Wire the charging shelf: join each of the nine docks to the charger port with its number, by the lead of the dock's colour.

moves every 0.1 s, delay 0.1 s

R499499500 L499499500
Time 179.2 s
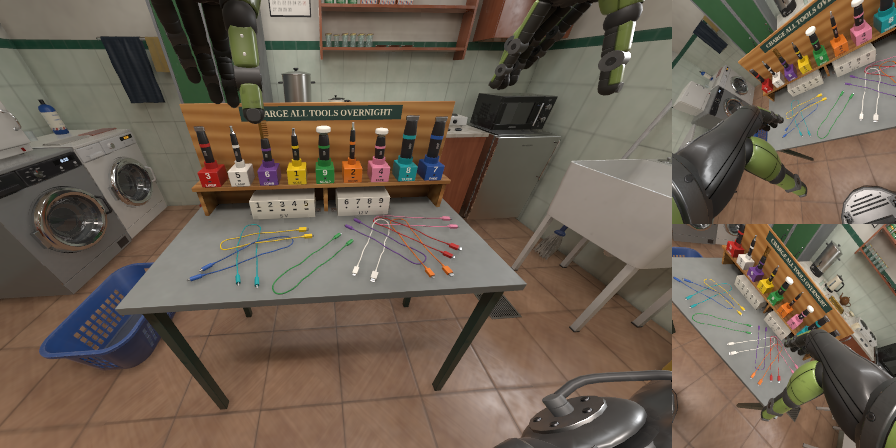C534 R559502329500600500462500593096t515488623i521606624m504606625r487607622l472604602e604508269 L475505310500600500538500407096t515512623i521394624m504394625r487393622l472396602e427487245 E477534

Lm500502500
Li498500500m500519499r500511501l500502501
L498500499i496500500m500544485r500542494l502524507
Li495500500m502555462r502564467l506554496
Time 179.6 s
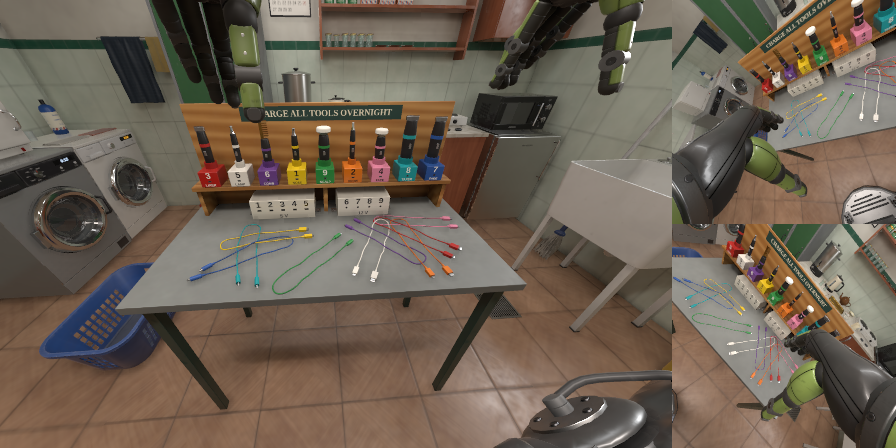C534 R559502330500600500462500593096t515488623i521606624m504606625r487607622l472604602e604508269 L475505310500600500538500407092t515512623i519394624m504415623r487409622l472402605e427487245 E477534

Lm502542456r503552448l507562468
Li498500500m502519468r502523455l504538454
Lm501505487r501503476l502512462
Lm500501494l500500484
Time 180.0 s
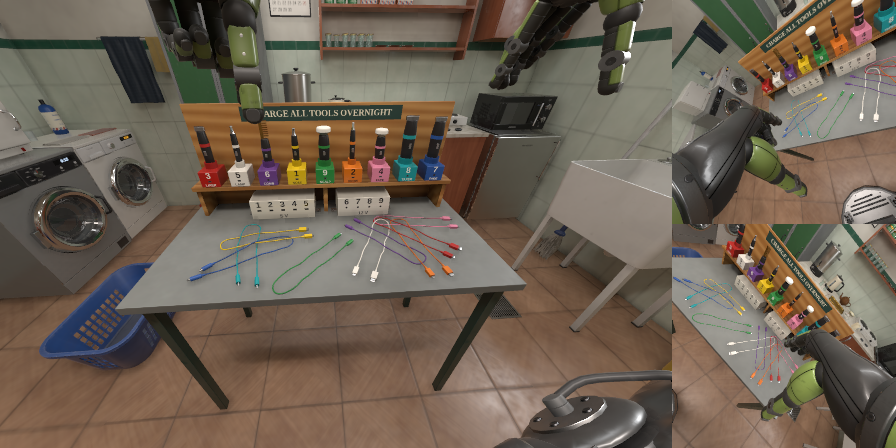C534 R559502330500600500462500593096t515488623i521606624m504606625r487607622l472604602e604508269 L475505310500600500538500407072t515512623i516395624m506457579r490460570l478461565e427487245 E477534

Lm500500495r500500497l501500495
Rm500498500 Lr500500498
Ri498500500m500481499r500489501l500498501
Ri496500500m500456485r500458494l502476507 Ll500500499
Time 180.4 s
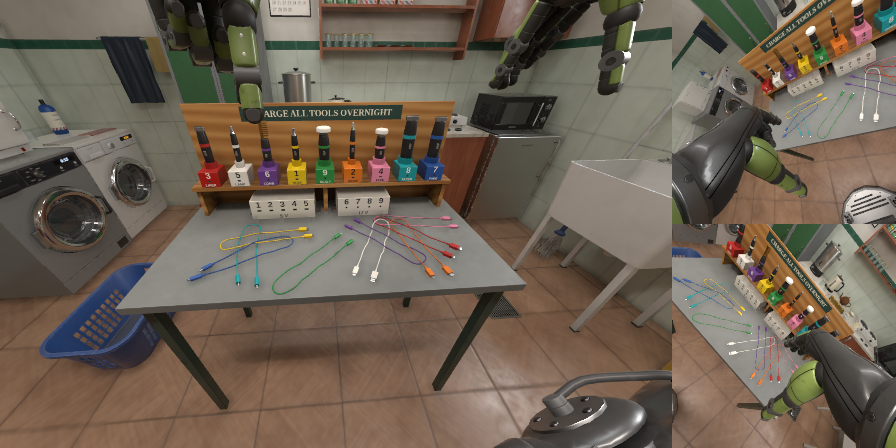C534 R559502330500600500462500593096t515488623i521606624m504601625r487604622l472604603e604508269 L475505310500600500538500407072t515512623i516395624m506457574r490460567l479461560e427487245 E477534

Ri495500500m502444462r502436467l506446496
Rm502458456r503448447l507438468
Ri498500500m502482468r502476456l504462454
Rm501496486l502488462
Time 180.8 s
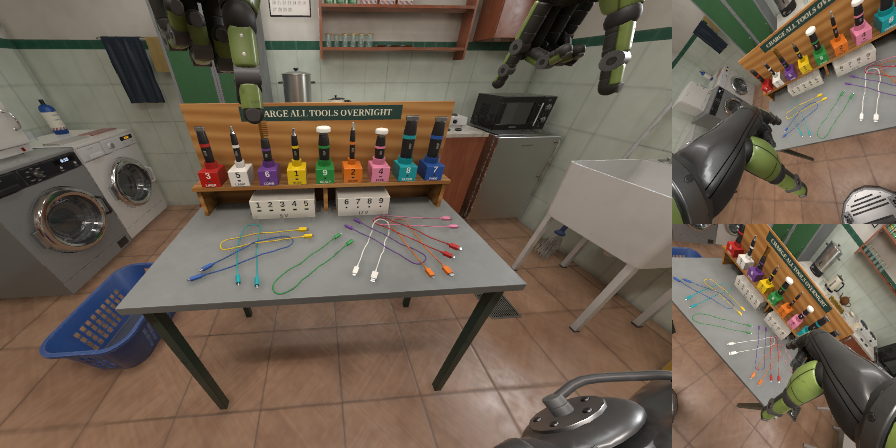C534 R559502330500600500462500593071t515488623i516604624m506544582r490539575l478538577e604508269 L475505310500600500538500407072t515512623i516395624m506457574r490460566l479461560e427487245 E477534

Rm500499494l500500484
Rt500501500i500499500m500500496r500501495l501500494 Lt500499500i500501500
R498500499t500511501i500489501m500500497 L499500500t500488501i500511501
R498501499t500514501i500488501 L499502500i500512501
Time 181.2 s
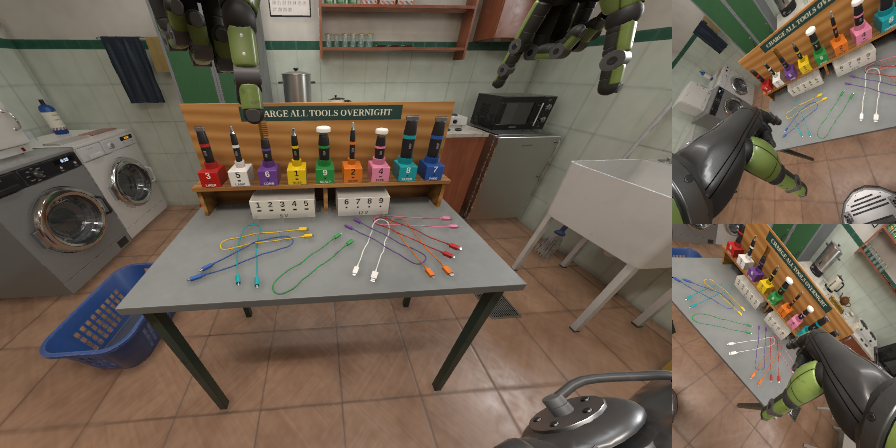C534 R559502329500600500462500593067t515491624i516602625m506544575r490540567l479539560e604508269 L475505310500600500538500407067t515509624i516398625m506457574r490460566l479461560e427487245 E477534

R499501500t500514499i499485495 Lt500487499i500515495
Rt500511493i500486488 Lt500489494i500514488
R499500500t500513485i500486483 Lt500487486i500514483
Rt500511485i501489488 Lt501488485i501511488
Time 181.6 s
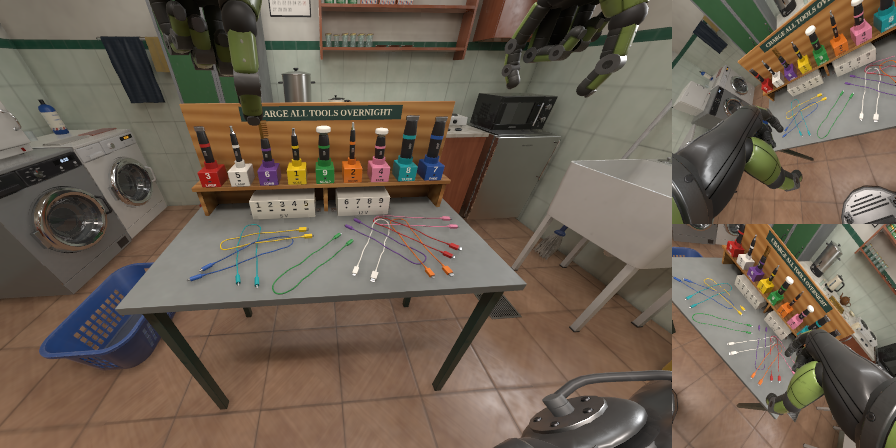C534 R559503330500600500462500593038t515509618i516580614m506544575r490540566l479539559e605508269 L475506310500600500538500407038t515491618i516419614m506457574r490460566l479461560e427487245 E477534

Rt501511489i501490494 Lt501489488i501510494
Rt501507496i500501500 Lt501491495i500503500
R498499499t501513495i501490496m500500498r500500498l500501499 Lt501487496i502510497m500500499r500500498l500499499
R497498499t501504499i501496500m500500499r500500499l500500501 L498499499t500496499i500504500m500500501r500500499l500499500
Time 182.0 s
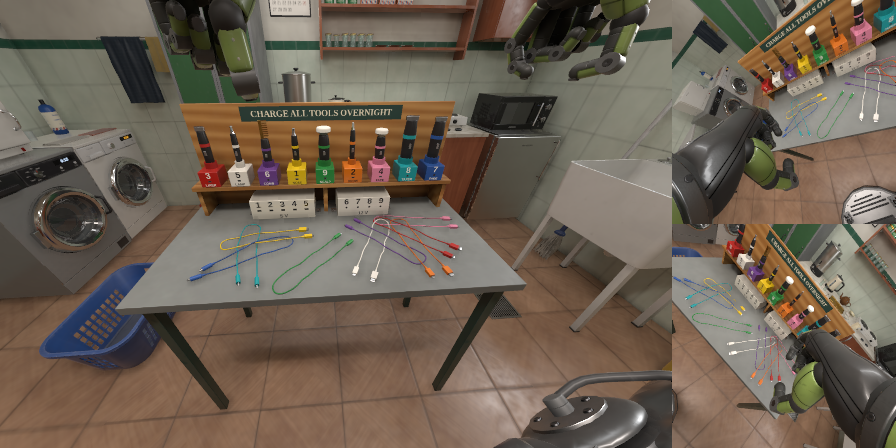C534 R559503329500600500462500593022t516522607i516574608m506544574r490540566l479539559e605508269 L475506310500600500538500407021t517478607i517428608m506457574r490460566l479461559e427487245 E477534

Rr500499500l500500501 L497499499i500503500
Rt500498501m500500501r500500501l500500501 Lm500500501r500500501
Rt500503499i501495498 Lt500499500i500501500
Rt501514495i503485493m500500498r500501498l500500498 Lt501490497i502511495m500500498r500500499l501500498
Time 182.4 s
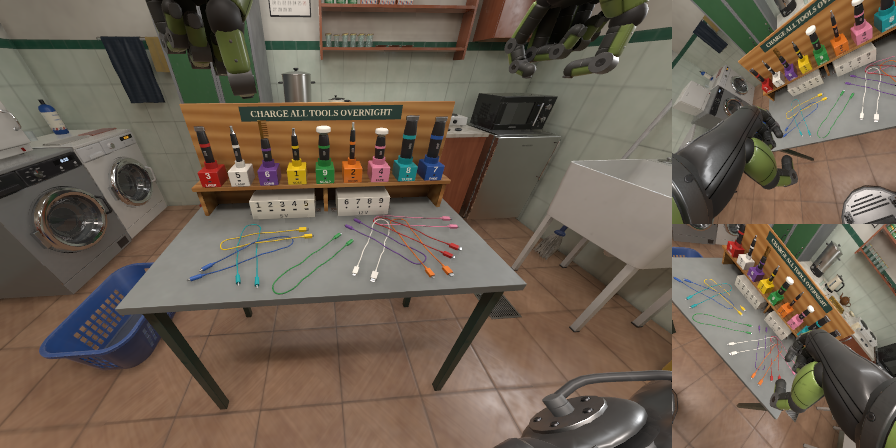C534 R559503329500600500462500593017t517524606i518568608m506544574r490540566l479539560e604508269 L475505309500600500538500407018t516477606i517431608m506457575r490460566l478460560e427487245 E477534

Rt500503499i500496498m500500499r500500499l500500499 Lt500499500i500501499m500500499r499500500l501501500
Rt500497501i499506502m500500501r500500501l501500500 Lt500501501i499497501r500500501 B504495496
Ri498510504r500500501 Lm500500501r500500501 B509486490
Rm500500501r500500501 B515476484
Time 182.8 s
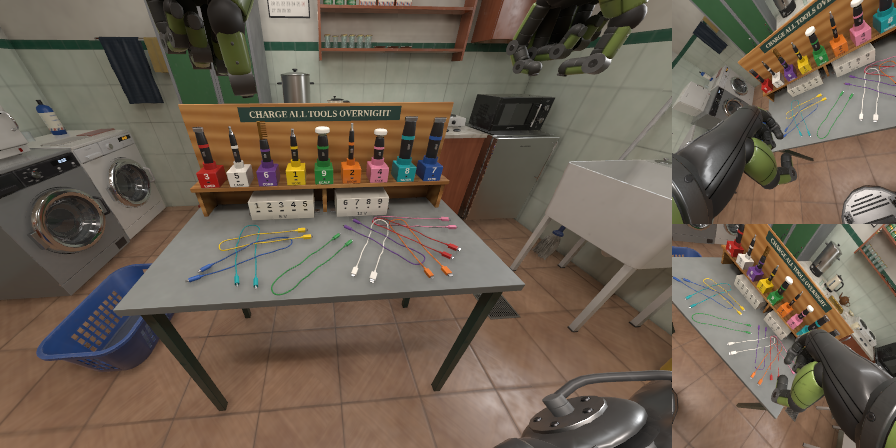C534 R559502329500600501462500593014t517526605i518567607m506544574r490540566l479539559e606508270 L475505310500600501538501407015t517475606i517432608m506457574r490460566l479461560e428488247 E477534

Rt500498501 Li500499500 B521467479
B526460473
B530454469
L500500501 B532450466
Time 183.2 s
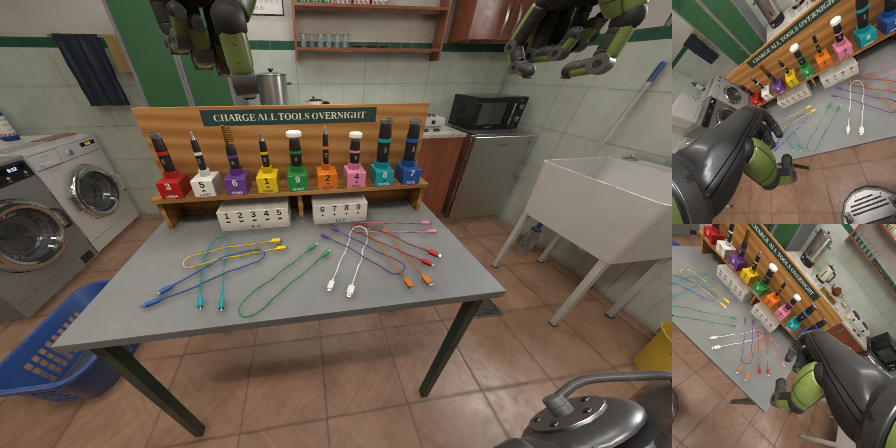C534 R559503330500600500462500593017t517525606i517569607m506544574r490540566l479539559e605508269 L475506310500600500538500407016t517475607i517431608m506457574r490460566l479461560e427488245 E477534

B533447464
B534445462
B535444463
B534447464
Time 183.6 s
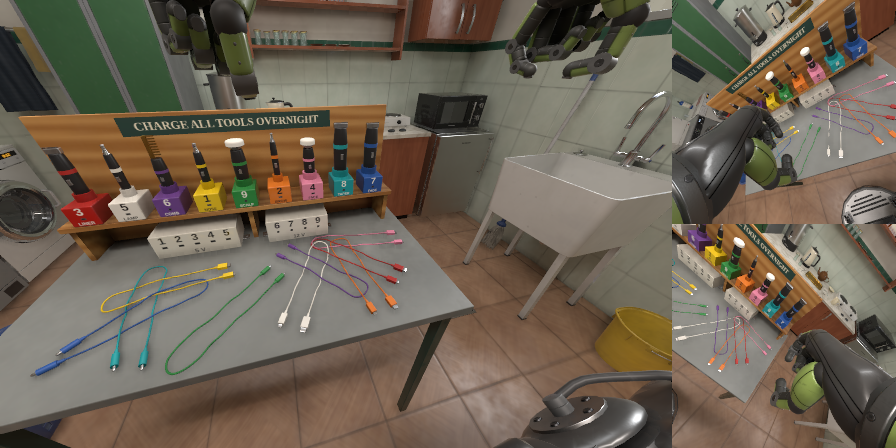C534 R559503329500600500462500593017t517525606i517569607m506544574r490540566l479539559e605508269 L475506310500600500538500407016t517475607i517431608m506457574r490460566l479461560e427488245 E477534

B531450466
B528455470
B524462475
B520470479
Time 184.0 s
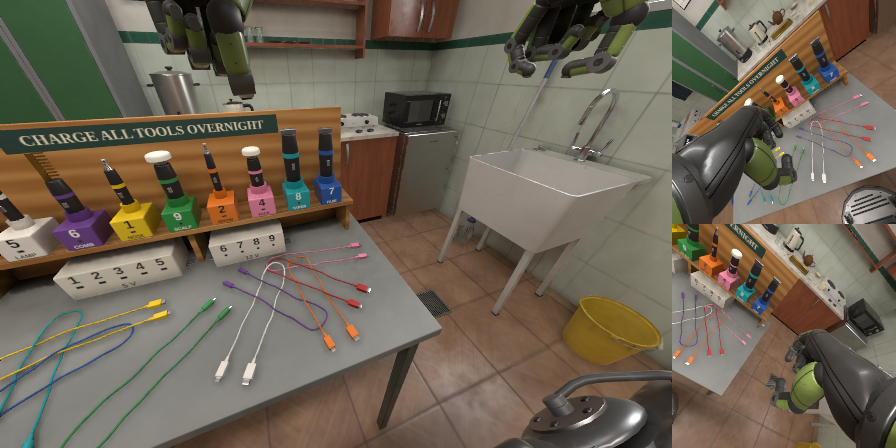C534 R558503329500600500462500593017t517525606i517569607m506544574r490540566l479539559e604508267 L474506309500600500538500408016t517475607i517431608m506457574r490460566l479461560e426487244 E477534

B515478484
B509487491
hold
hold
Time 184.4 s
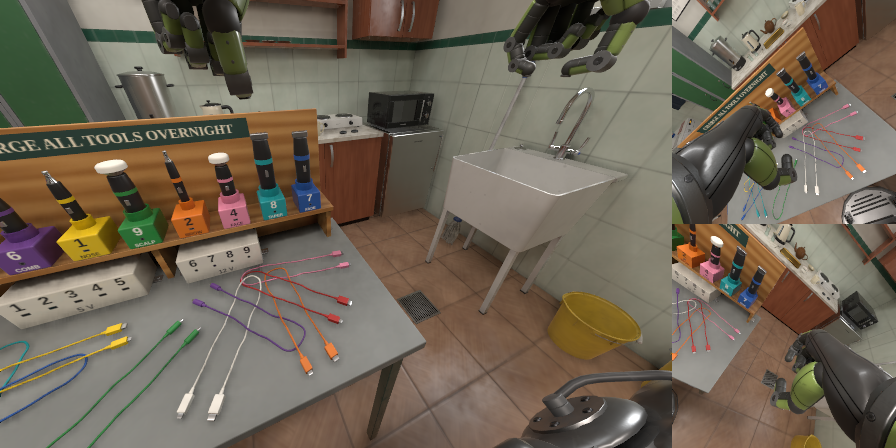C534 R558503329500600500462500593017t517525606i517569607m506544574r490540566l479539559e603507267 L474506309500600500538500408016t517475607i517431608m506457574r490460566l479461560e425487243 E477534

B500500500
E512506
E538519
E567534
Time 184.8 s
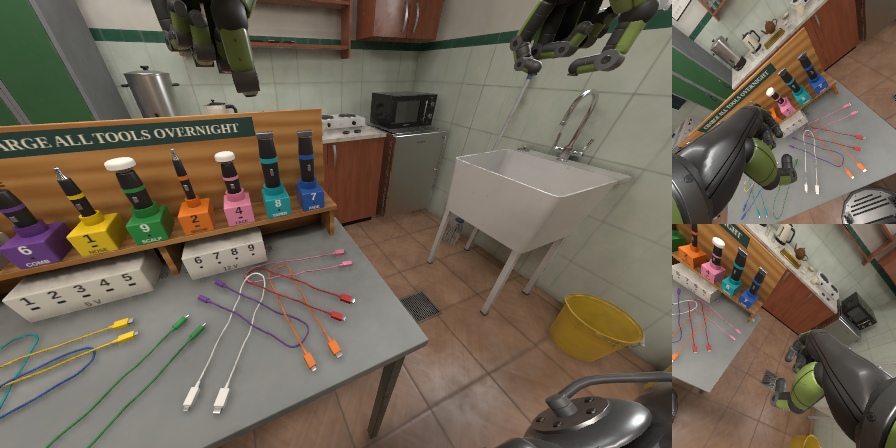C536 R564502326500600500467500594017t517525606i517569607m506544574r490540566l479539559e607507263 L479505311500600500533500406016t517475607i517431608m506457574r490460566l479461560e428487249 E480536

E582542
E575538
E549525
hold
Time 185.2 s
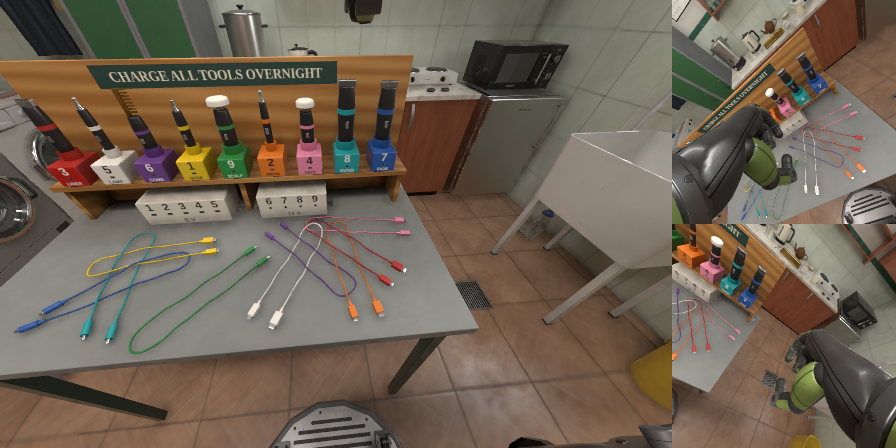C545 R591499302500600500498500600017t517525606i517569607m506544574r490540566l479539559e612504229 L506502314500600500502500400016t517475607i517431608m506457574r490460566l479461560e438484270 E498545

hold
hold
hold
hold
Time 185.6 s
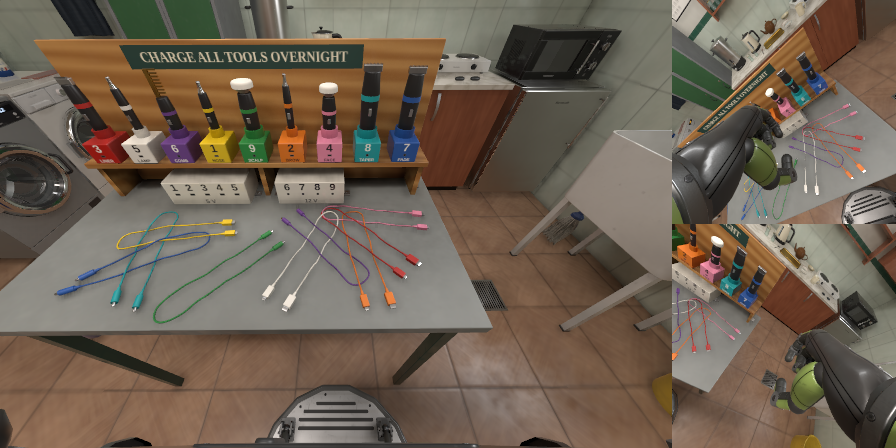C546 R593499299500600500501500600017t517525606i517569607m506544574r490540566l479539559e612504225 L508501313500600500499500400016t517475607i517431608m506457574r490460566l479461560e439483272 E500546

hold
R498498500
R499494500e501495500 L499494500e502495500
R499486501e501488500 L499486500e502486500
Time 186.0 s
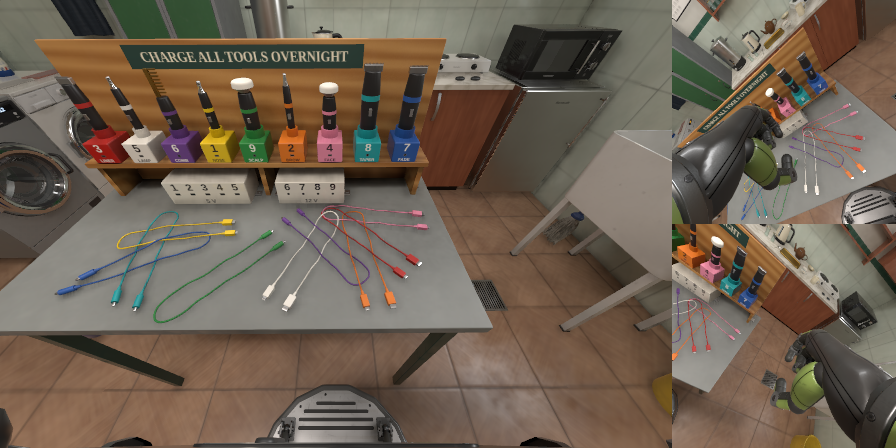C546 R593498299500600500501500600017t517525606i517569607m506544574r490540566l479539559e612503225 L508501313500600500499500400016t517475607i517431608m506457574r490460566l479461560e439483272 E500546

R499479501e500480500 L499479500e502480500
R498474500e498477501 L498475501e503478499
R498474500e498477501 L498475501e504479499
R499478500e500480500 L499478500e503480500
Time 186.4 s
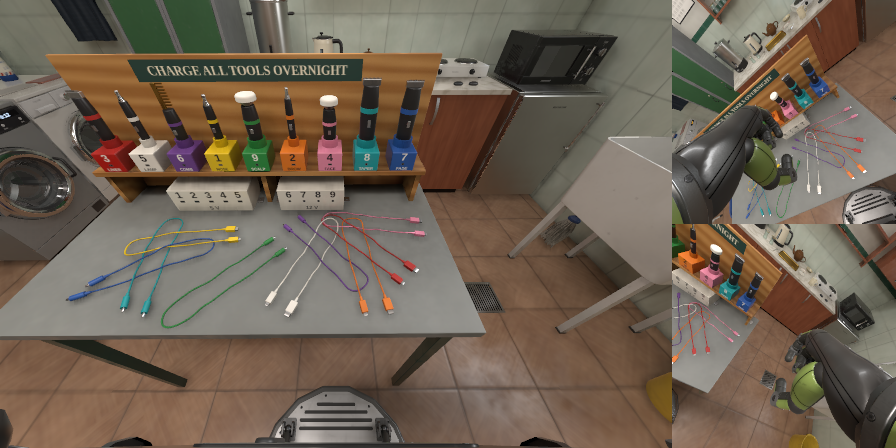C546 R593497299500600500501500600017t517525606i517569607m506544574r490540566l479539559e611502226 L508500313500600500499500400016t517475607i517431608m506457574r490460566l479461560e440483272 E500546

R499480500e501481500 L499480500e501480501
R499481500e502482500 L499481500e500480501
R499485500e504484499 L499485500e498480501
R499492500e504492499 L498492500e499487501
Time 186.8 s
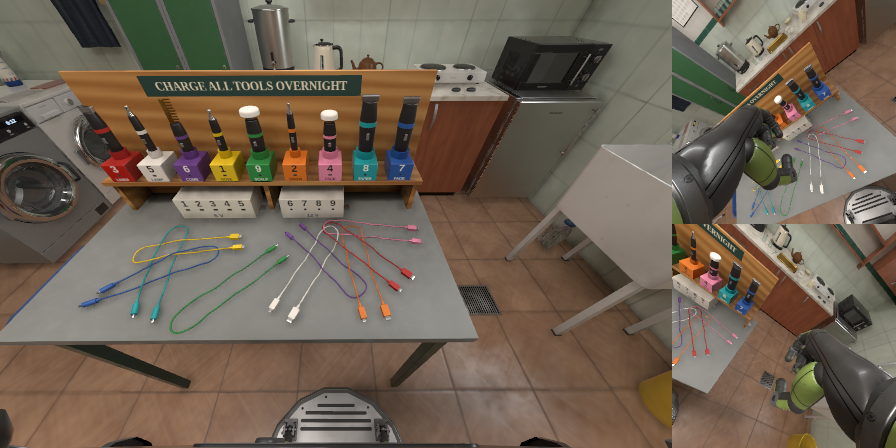C546 R593498299500600500501500600017t517525606i517569607m506544574r490540566l479539559e611503225 L508501313500600500499500400016t517475607i517431608m506457574r490460566l479461560e439483272 E500546

L498498500
hold
hold
hold
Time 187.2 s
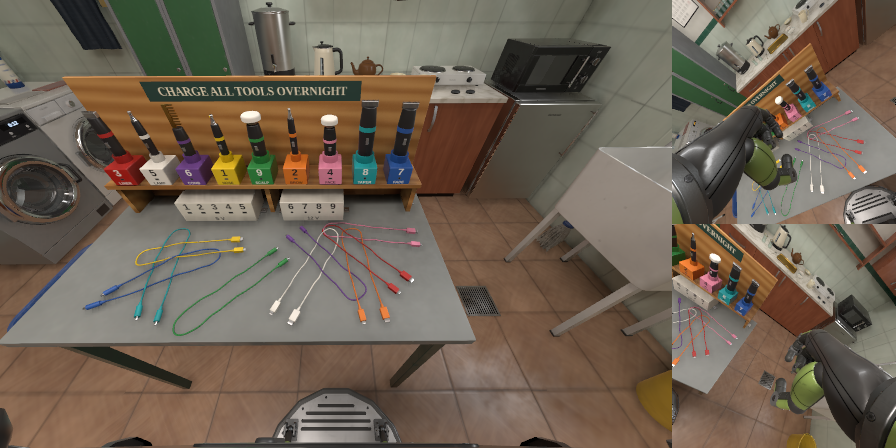C546 R593499299500600500501500600017t517525606i517569607m506544574r490540566l479539559e612504225 L508501313500600500499500400016t517475607i517431608m506457574r490460566l479461560e439483272 E500546

R498498500
R497499501500500501500
R496502503500500503500
R495506506500500506500
R493509510500500510500e506507502
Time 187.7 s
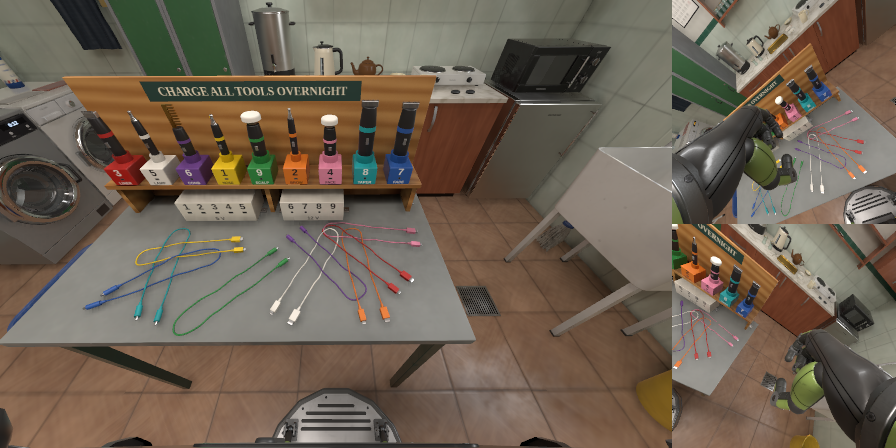C546 R592500301495600500501500600017t517525606i517569607m506544574r490540566l479539559e613505226 L508501313500600500499500400016t517475607i517431608m506457574r490460566l479461560e439483272 E500546

R491512513500500515500e507509502
R487514515500501519500e510513503
R484516517499502523500e512516505
R481517519497502527500e513519507
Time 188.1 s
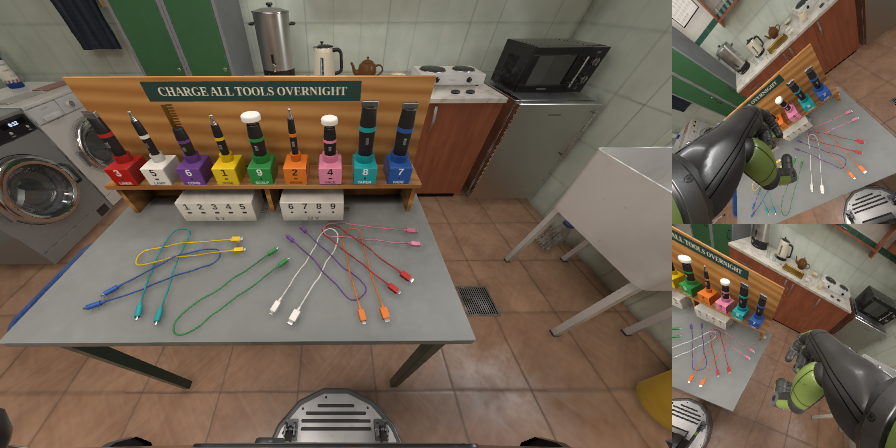C546 R586507307468595500502501600017t517525606i517569607m506544574r490540566l479539559e617510227 L508502313500600500499500400016t517475607i517431608m506457574r490460566l479461560e439483272 E500546

R479517520496503531500e514522508
R477516521494505536500e514526507
R477514522491506541500e514528508
R478512522487507545500e514531509
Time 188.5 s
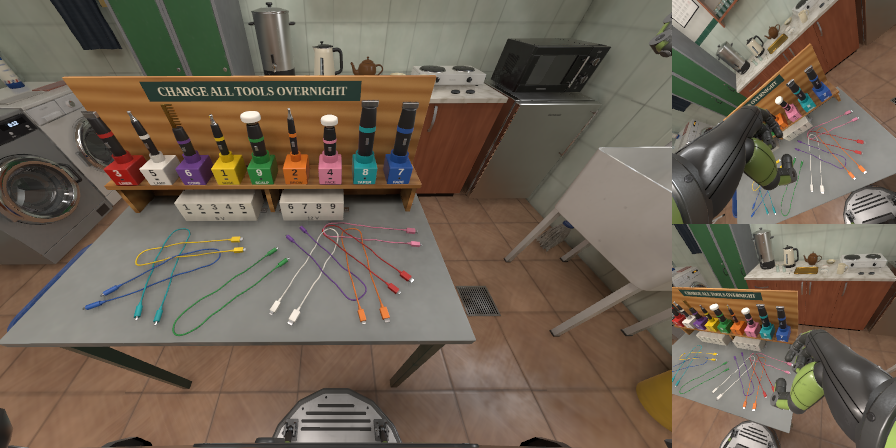C546 R575513317423564496505513599017t517525606i517569607m506544574r490540566l479539559e622520231 L508501313500600500499500400016t517475607i517431608m506457574r490460566l479461560e439483272 E500546

R480509523483508548500e514535510
R485509526478509551500e513538511
R491510529473510554500e511540510
R497515533468510557500e509543510
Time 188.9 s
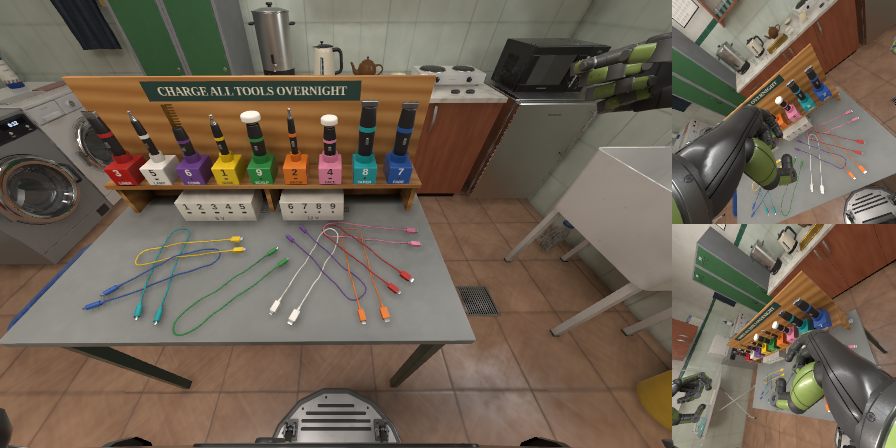C546 R568515328400490500495546589017t517525606i517569607m506544574r490540566l479539559e628535235 L508501313500600500499500400016t517475607i517431608m506457574r490460566l479461560e439483272 E500546

R503523537462510559500e507546510
R508535540457509559500e504547509
R508551541452508560500e501548510
R505567539447507560500
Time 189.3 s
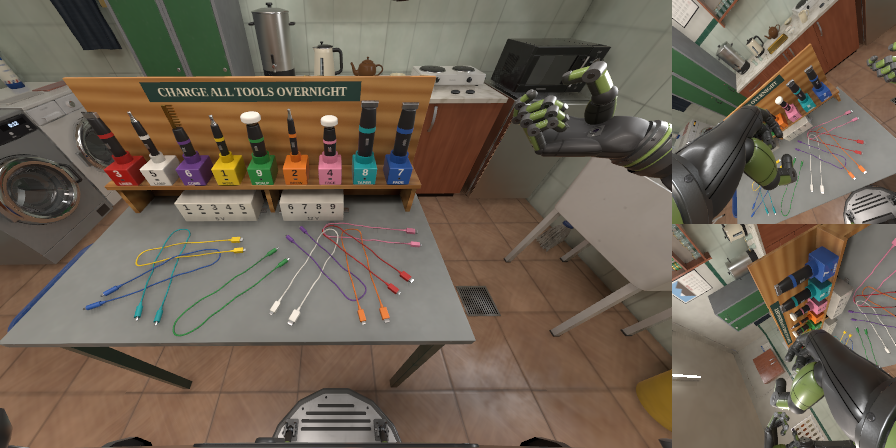C546 R573529347447427543449569552017t517525606i517569607m506544574r490540566l479539559e629556240 L508502313500600500499500400016t517475607i517431608m506457574r490460566l479461560e438483272 E500546

R498580533444506559500
R490590523442506558500
R485590511443506555500
R483580501447506550500
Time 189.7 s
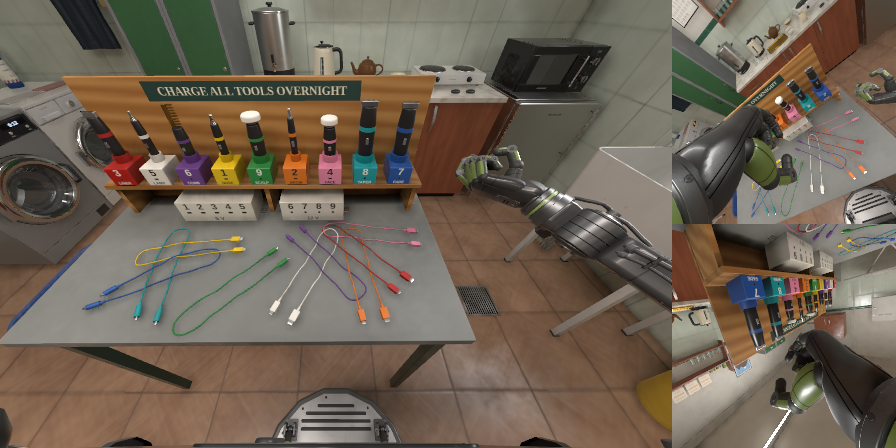C546 R573569360506471595405526514017t517525606i517569607m506544574r490540566l479539559e626576243 L508501313500600500499500400016t517475607i517431608m506457574r490460566l479461560e439483272 E500546

R485567494452508545500e492524501
R489553490457510541500e493518500
R495540488462513538500e494514499
R500530488466515535500e495511499
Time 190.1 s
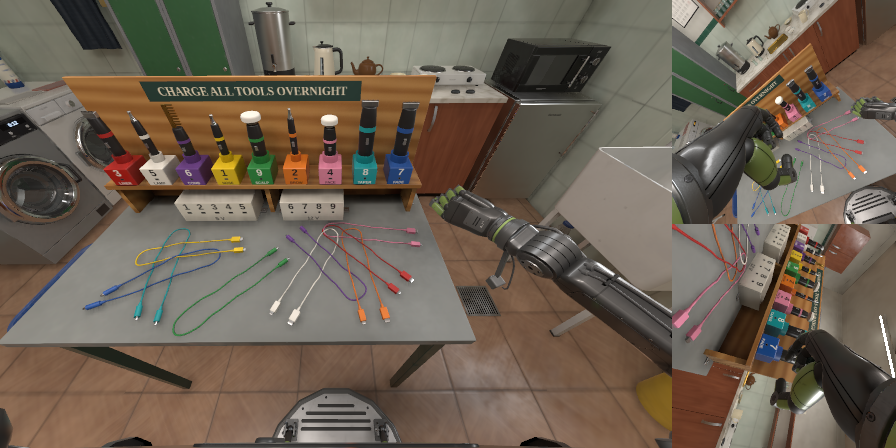C546 R569597356517544588408475530017t517525606i517569607m506544574r490540566l479539559e622585243 L508501313500600500499500400016t517475607i517431608m506457574r490460566l479461560e439483272 E500546

R504522489470517533500e496509498
R506516489473518531500e497508497
R508512489476519529500e497507497
R509509490478519527500e497507497
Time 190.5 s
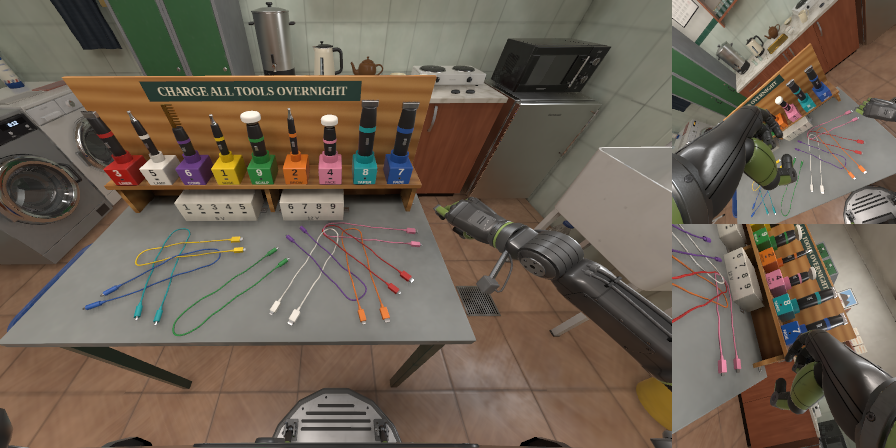C546 R571607350506581558438457566017t517525606i517569607m506544574r490540566l479539559e621589242 L508501313500600500499500400016t517475607i517431608m506457574r490460566l479461560e439483272 E500546

R509506490480519525500e497506497
R509504490481519523500e497505497
R508503491483519522500e498504497
R507503491485518520500
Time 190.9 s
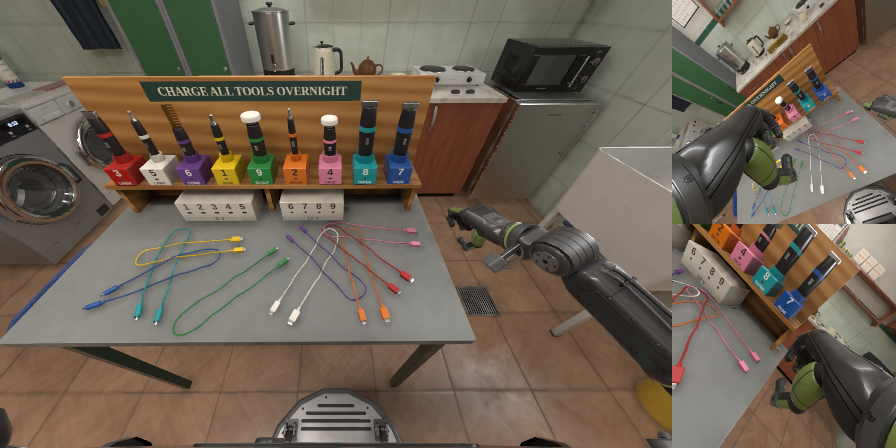C546 R574610345487593534477464590017t517525606i517569607m506544574r490540566l479539559e619592241 L508501313500600500499500400016t517475607i517431608m506457574r490460566l479461560e439483272 E500546

R506502491486517518500
R506501492487516516500
R505501492489514514500
R504500493490512513500
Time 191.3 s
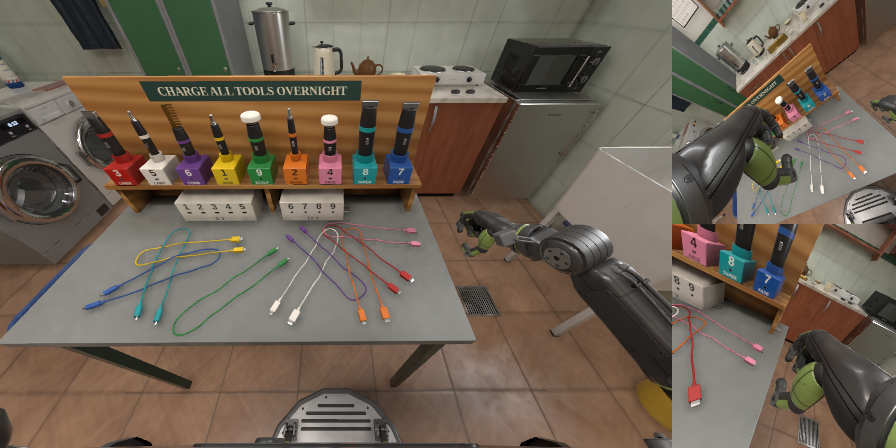C546 R577611341470593521508480598017t517525606i517569607m506544574r490540566l479539559e618594240 L508501313500600500499500400016t517475607i517431608m506457574r490460566l479461560e439483272 E500546

R504500494492511511500
R503499495493510508500
R502500495494508507500
R501499497496505505500
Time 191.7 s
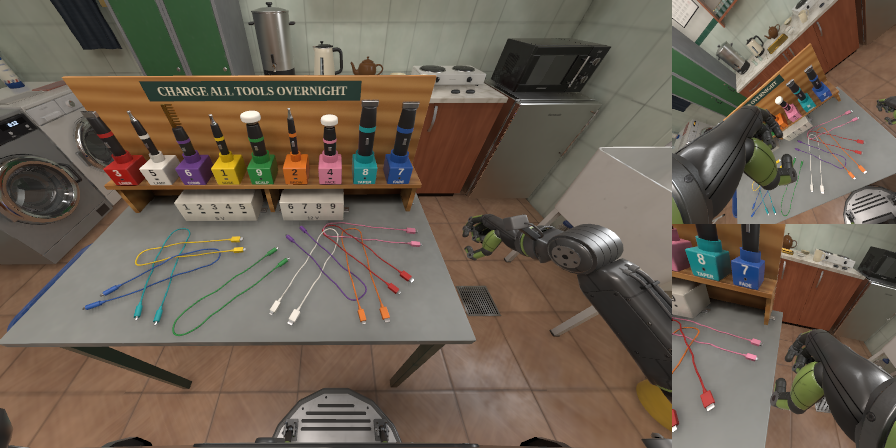C546 R578611338459590517525493597017t517525606i517569607m506544574r490540566l479539559e618595239 L508501313500600500499500400016t517475607i517431608m506457574r490460566l479461560e439483272 E500546

R500500498498503503500
R500499499
hold
hold
hold
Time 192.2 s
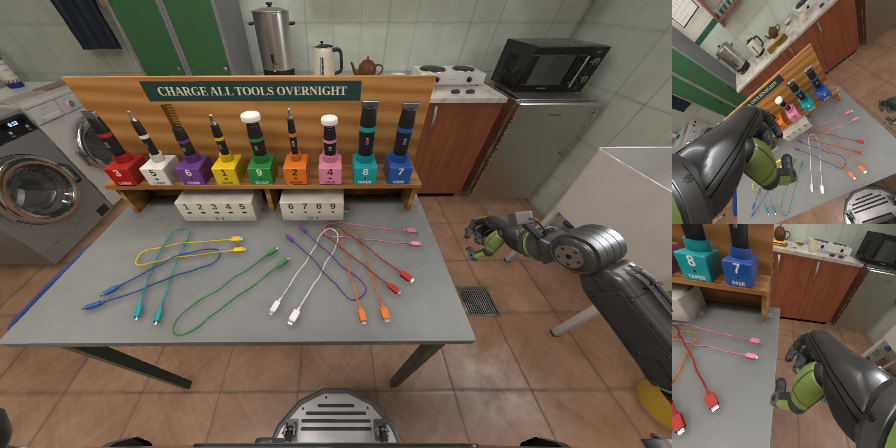C546 R578611338457589516528496596017t517525606i517569607m506544574r490540566l479539559e617595239 L508501313500600500499500400016t517475607i517431608m506457574r490460566l479461560e439483272 E500546

hold
hold
R499498499
hold
hold
R499499499
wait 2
L498500500
L498502501
L497504504499500500500
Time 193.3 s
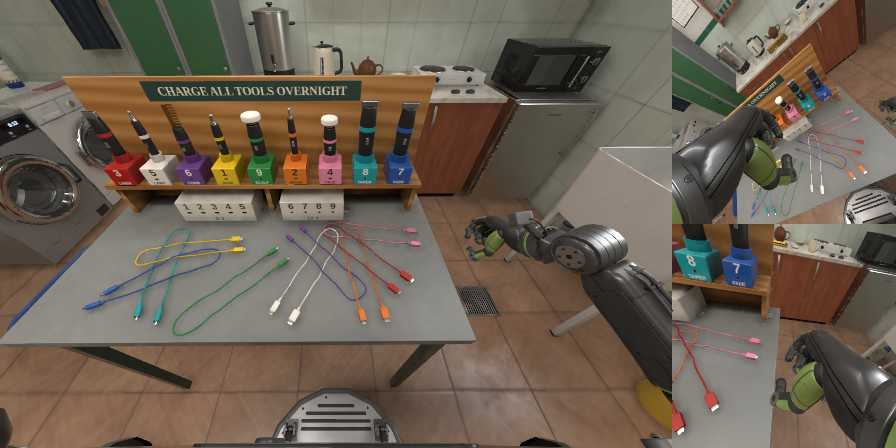C546 R578611338457589516528496596017t517525606i517569607m506544574r490540566l479539559e618595239 L508502314500600500499500400016t517475607i517431608m506457574r490460566l479461560e438483272 E500546

L496507507499500499500e497506511
L495510510499500498500e495509516
L495513512498500498500e494511517
L494516514498500498500e493513519
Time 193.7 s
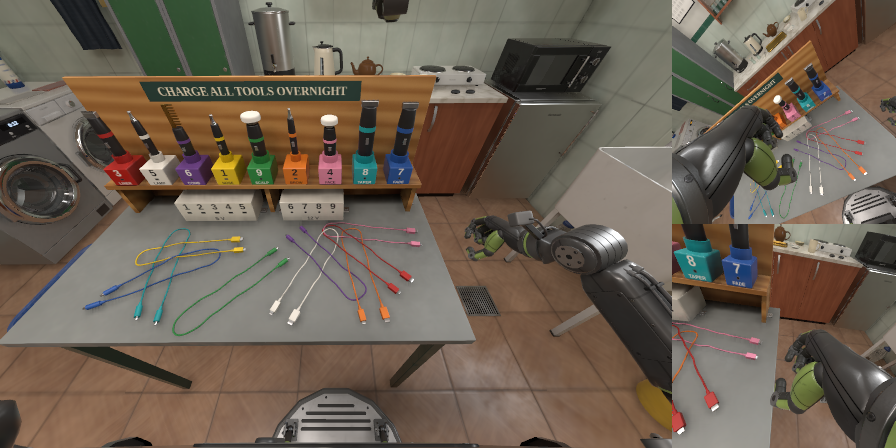C546 R578611338457589516528496596017t517525606i517569607m506544574r490540566l479539559e618595239 L507506318502600498499498400016t517475607i517431608m506457574r490460566l479461560e436487278 E500546

L493519516498500498500e491516522
L492521517498500498500e490520524
L491524518498500497500e489523525
L491527519498500496500e487527525
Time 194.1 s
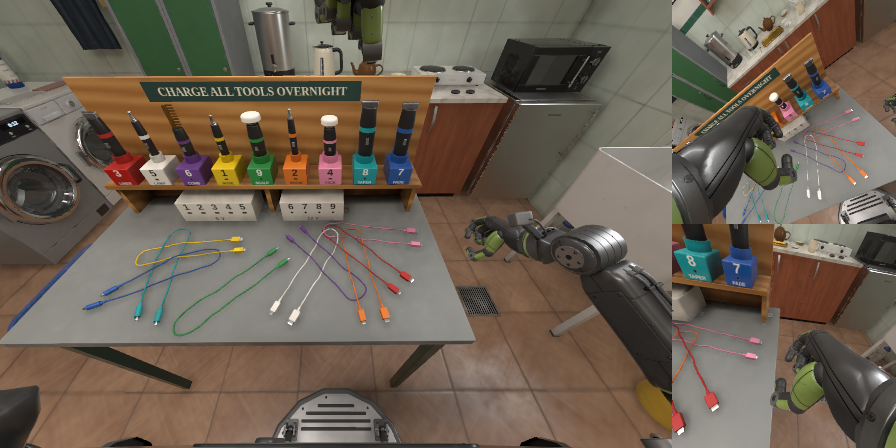C546 R578612338457589516528496596017t517525606i517569607m506544574r490540566l479539559e617595239 L504516326505600495499495400016t517475607i517431608m506457574r490460566l479461560e431496289 E500546

L490528520498499495500e486530525
L489531520498499494500e485534525
L488533520498498494500e484538524
L486535520498497494500e483542523
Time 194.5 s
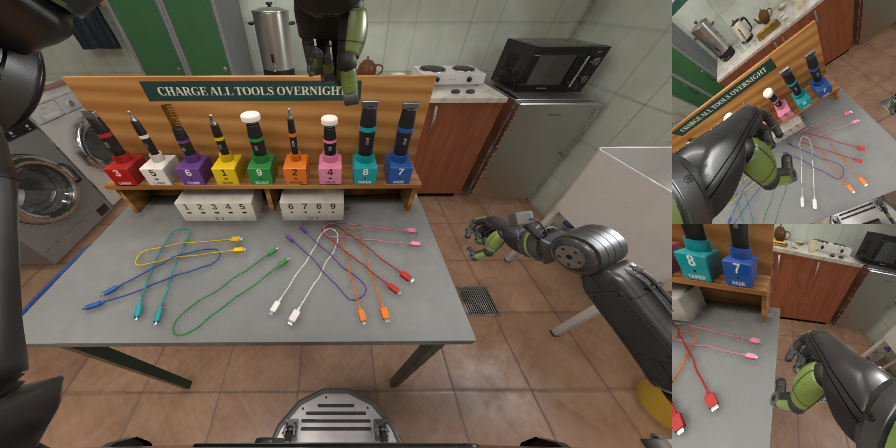C546 R578611338457589516528496596017t517525606i517569607m506544574r490540566l479539559e618595238 L500530335514599492501492400016t517475607i517431608m506457574r490460566l479461560e424510299 E500546

L485536518499497493500e482545520
L485538517499496492500e481547516
L483539516499494492500e482549512
L481539515500493492500e481551508
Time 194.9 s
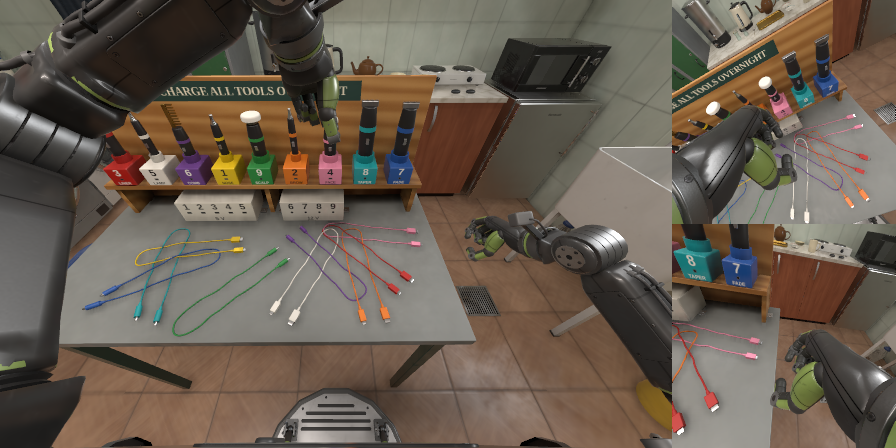C546 R579612338457589516528496596017t517525606i517569607m506544574r490540566l479539559e618595238 L494547344526596491506489401016t517475607i517431608m506457574r490460566l479461560e416531306 E500546

L480540513500493492500e481552504
L478540511500492492500e480553499
Re500500501 L476541509501490493500e481552494
L474540507501489493500e482549490
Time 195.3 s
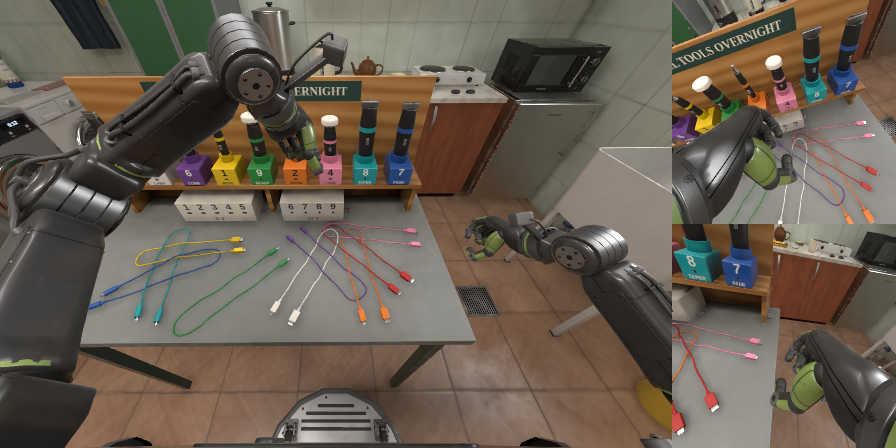C546 R579612338457589516528496596017t517525606i517569607m506544574r490540566l479539559e618595238 L485565350538593496518488402016t517475607i517431608m506457574r490460566l479461560e407554306 E500546

L473538504502489494500e480547485
L471537501502489495500e481546481
L470536498502488495500e483543478
L470535496502488496500e483539475
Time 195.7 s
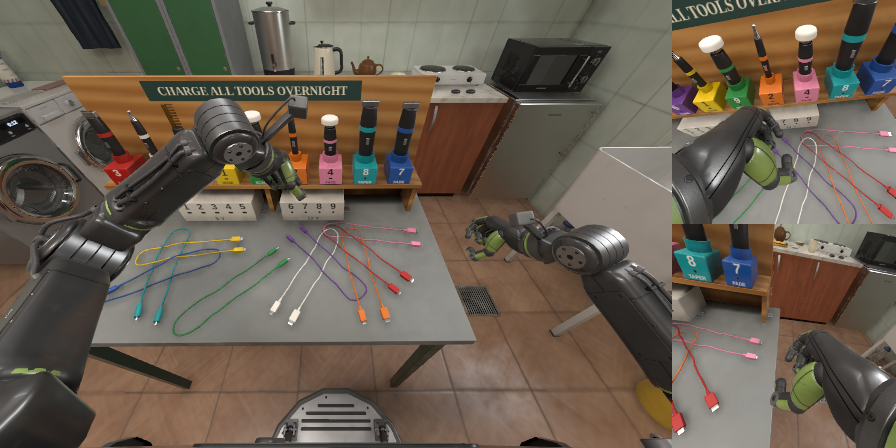C546 R579611338457589516528496596017t517525606i517569607m506544574r490540566l479539559e618595238 L473582351546589506533489406016t517475607i517431608m506457574r490460566l479461560e399575298 E500546

L470532494503488498500e485534474
L469529492503488498500e486531472
L470526490503489499500e485526471
L471523489503490500500e486522471
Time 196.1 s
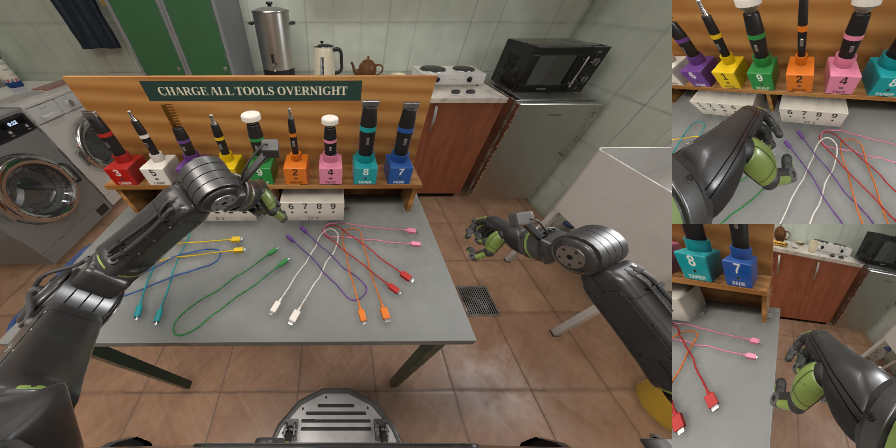C546 R579611338457589516527496596017t517525606i517569607m506544574r490540566l479539559e618595238 L460595349546587518549491413016t517475607i517431608m506457574r490460566l479461560e392588286 E500546

L473520488503490500500e487518472
L474518487503491501500e488515472
L476515487503492502500e490512474
L479511487503492502500e491510477
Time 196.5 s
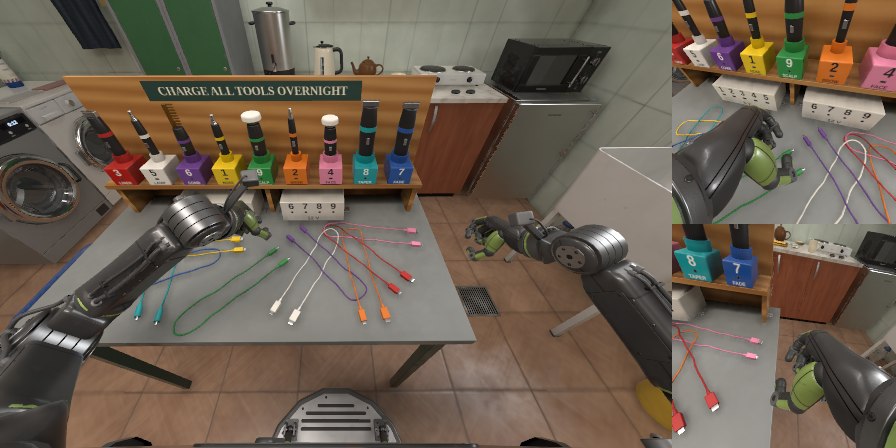C546 R579612338457589516527496596017t517525606i517569607m506544574r490540566l479539559e618595239 L449603344542586528561496421016t517475607i517431608m506457574r490460566l479461560e386595273 E500546

L481509487503493501500e492507478
R500499499 L483508488503495501500e493506479
L485506489502496502500e493504483
L488504491502496502500e495502487
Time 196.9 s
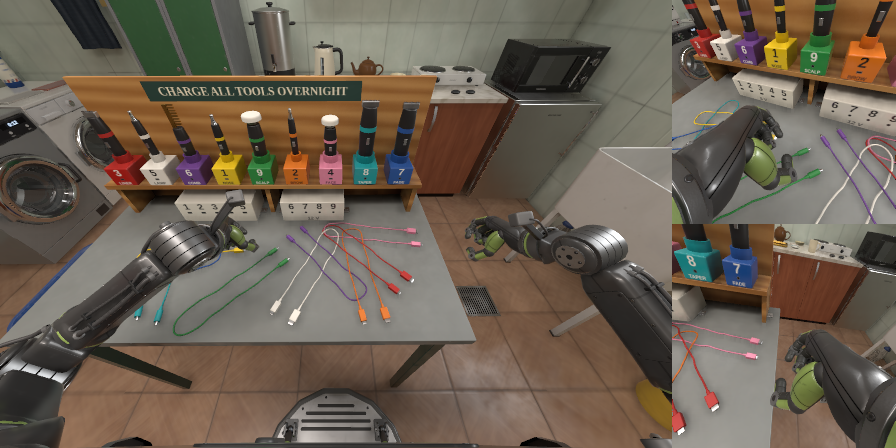C546 R579611338457589516528496596017t517525606i517569607m506544574r490540566l479539559e618595239 L441607340538586535567501426016t517475607i517431608m506457574r490460566l479461560e383598264 E500546

L491502492502497502500e496501490
L493501494501498501500e497501492
L495501496501498500500
L497501498
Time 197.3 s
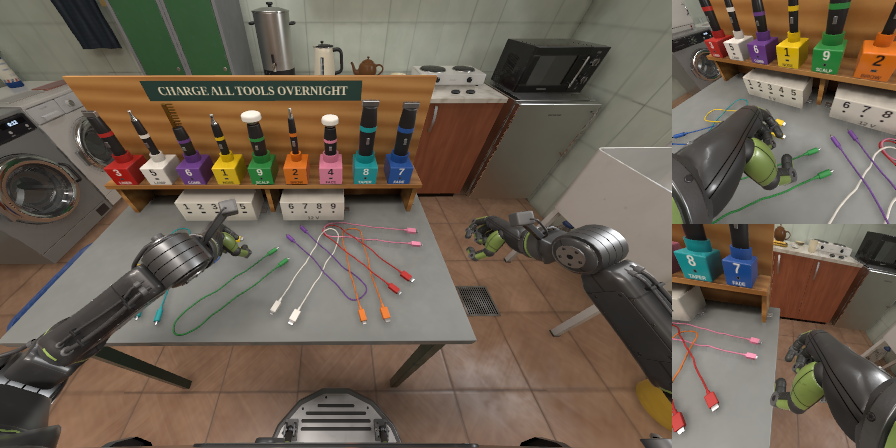C546 R579611338457589516528496596017t517525606i517569607m506544574r490540566l479539559e618595239 L438608338535585539570503429016t517475607i517431608m506457574r490460566l479461560e381598260 E500546

L499500499
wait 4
L500499499
L501499498
hold
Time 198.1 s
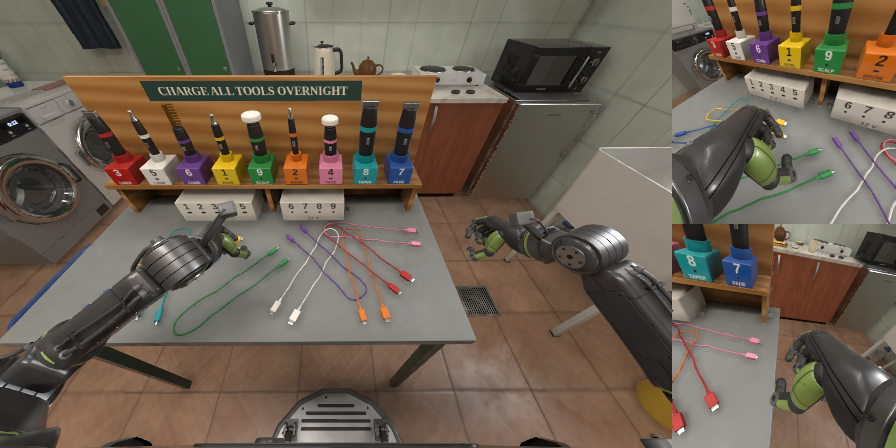C546 R579611338457589516528496596017t517525606i517569607m506544574r490540566l479539559e618595239 L438608337535585539570504429016t517475607i517431608m506457574r490460566l479461560e381598260 E500546

hold
L500501500
L501507504
L503514508
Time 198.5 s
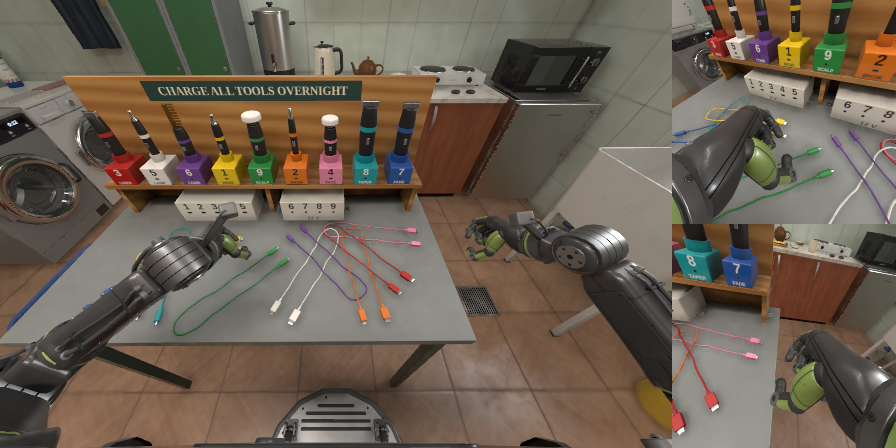C546 R579611338457589516528496596017t517525606i517569607m506544574r490540566l479539559e618595239 L439609338535585539570504429016t517475607i517431608m506457574r490460566l479461560e382599260 E500546

L505522512500499501500
L506526515
L507528516500499500500
L506526515
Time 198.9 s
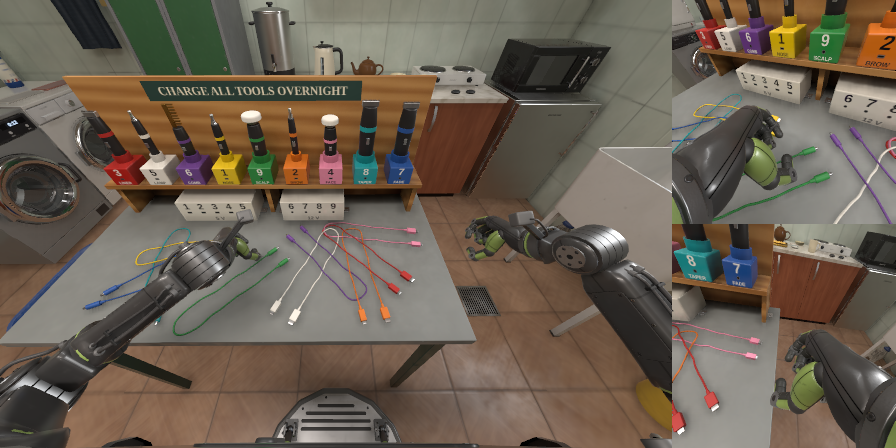C546 R579611338457589516528496596017t517525606i517569607m506544574r490540566l479539559e618595239 L441621344534586539571504430016t517475607i517431608m506457574r490460566l479461560e387605261 E500546

L505521511501499500500
L503515508
L501507504
hold
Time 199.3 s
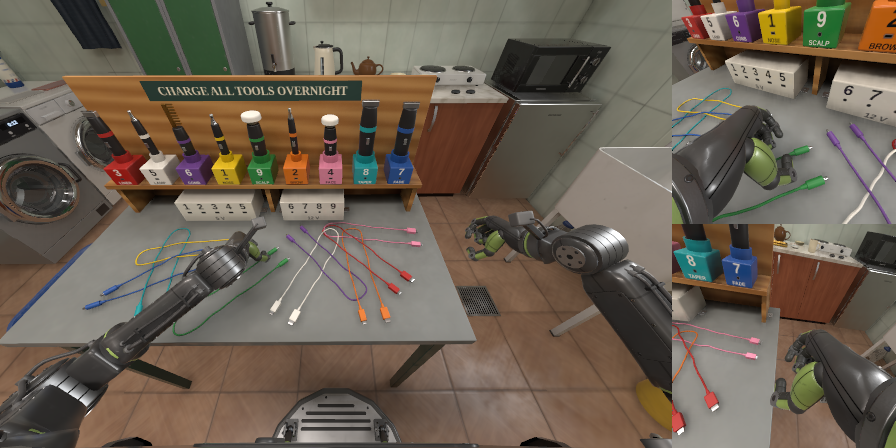C546 R579611338457589516528496596017t517525606i517569607m506544574r490540566l479539559e618595239 L443628348533586540572504430016t517475607i517431608m506457574r490460566l479461560e390608261 E500546

L500499499
hold
L500500500t500499500
L504507505500499500500t501495498i501505498m500500499r500500499l500499499e504501504
L509514510t500499500i500501500m500499500r500499500l500499500
L510516511t501493498i501506498m500500499r500500498l500500499
